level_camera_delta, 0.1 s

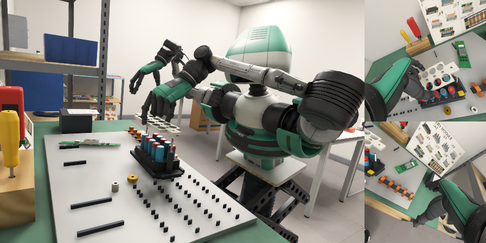R -132 128 971, 1 100 0, -85 0 -53, 96, tips 15 -12 123, 21 106 124, 4 106 125, -13 107 122, -28 104 102. L -54 163 652, -15 98 15, 77 2 64, 44, tips 15 -7 125, 15 -87 126, 6 -45 63, -10 -42 56, -22 -42 51. Base. Camera 313, 3 24 97, 99 -13 0

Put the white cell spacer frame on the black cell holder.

R500500500t500500500 L509509507501514499485t501484499i501514499m500500500r500500500l500500501 B500500500
